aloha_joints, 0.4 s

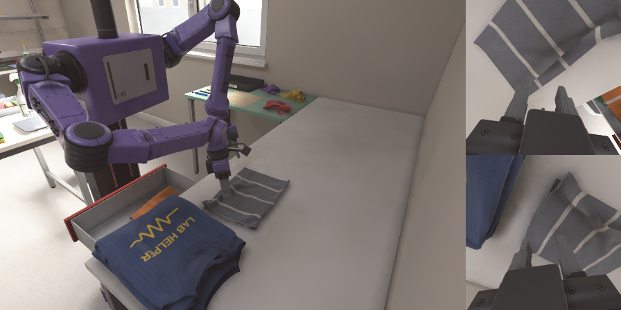R joints 70 22 88 93 -92 -94 -113, 500 -26 883, 21 -1 -98, -57 81 -13, 44. L joints 128 13 22 127 53 32 -125, 420 151 897, 30 -2 -95, -78 -58 -23, 44. Torso joints 826. Base. Camera 843 -617 1416, -41 76 -50, 88 48 0
[2.236, 0.226, 0.388, 2.213, 0.925, 0.565, -2.179, 0.47, 1.229, 0.391, 1.528, 1.628, -1.611, -1.646, -1.968, 0.46, 0.826, 0.000, 0.000, 0.000]

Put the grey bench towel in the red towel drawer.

[2.150, 0.164, 0.531, 2.051, 1.339, 0.647, -2.286, 0.47, 1.239, 0.330, 1.564, 1.419, -1.501, -1.624, -1.933, 0.46, 0.825, 0.000, 0.000, 0.000]
